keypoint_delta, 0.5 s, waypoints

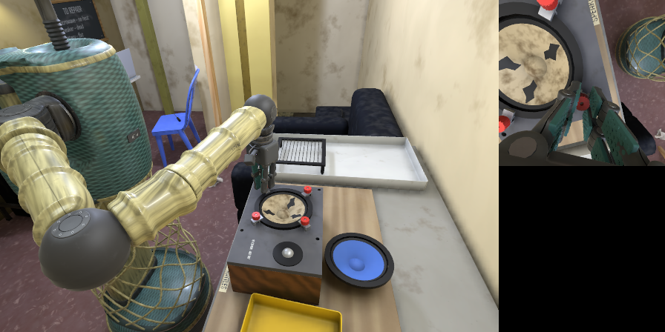R 3 516 673, 0 100 0, -69 0 72, 15. Base. Camera 1551, -5 56 83, 100 8 0

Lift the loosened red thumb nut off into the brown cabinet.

R501500500481499480515499520
